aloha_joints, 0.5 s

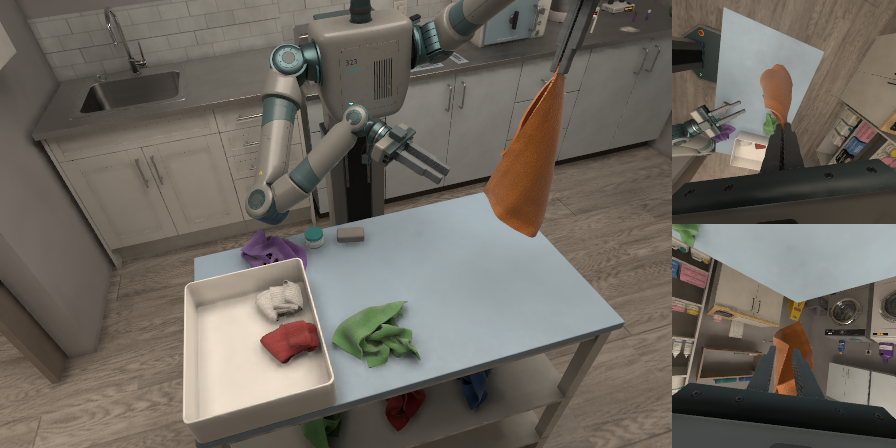R joints 49 24 -54 140 -163 79 45, 574 33 1139, 75 58 -31, -61 79 -1, 30. L joints 134 17 -119 45 138 -98 144, 713 176 1431, 12 -23 -97, 89 46 0, 3. Torso joints 757. Base. Camera 1363 -399 1761, -74 15 -66, 26 96 -7
[2.334, 0.302, -2.076, 0.793, 2.409, -1.705, 2.513, 0.02, 0.858, 0.427, -0.944, 2.450, -2.849, 1.387, 0.785, 0.24, 0.757, 0.000, 0.000, 0.000]

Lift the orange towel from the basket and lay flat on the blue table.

[2.334, 0.314, -2.083, 0.826, 2.410, -1.682, 2.524, 0.02, 0.841, 0.433, -0.951, 2.445, -2.865, 1.368, 0.782, 0.24, 0.794, 0.000, 0.000, 0.000]
